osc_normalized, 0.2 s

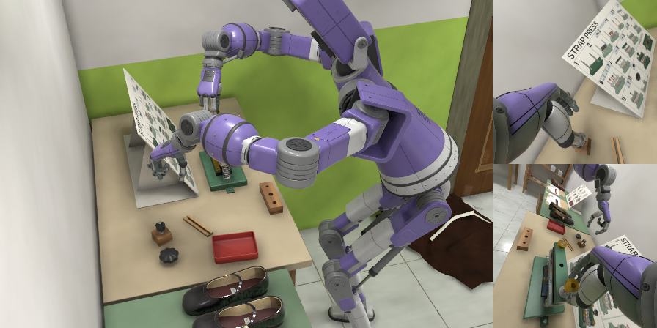R 503 -107 185, 0 0 -100, 26 97 0, 23, tips 15 26 124, 24 64 125, 6 63 125, -10 42 56. L 600 220 183, 0 0 -100, -94 34 0, 43, tips 15 -18 124, 23 -76 125, 6 -76 125, -10 -40 66. Base. Camera 335 1490 1155, 4 -80 -59, -100 -2 -3

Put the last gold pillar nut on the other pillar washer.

[-0.002, 0.001, -0.024, 0.000, 0.000, 0.000, 0.83, 0.000, 0.000, 0.000, 0.000, 0.000, 0.000, 0.000, 0.000, 0.000, 0.000, 0.000, 0.000, 0.000, 0.000, 0.000, 0.000, 0.000, 0.000, 0.10, 0.000, 0.000, 0.000, 0.000, 0.000, 0.000, 0.000, 0.000, 0.000, 0.000, 0.000, 0.000, 0.000, 0.000, 0.000]
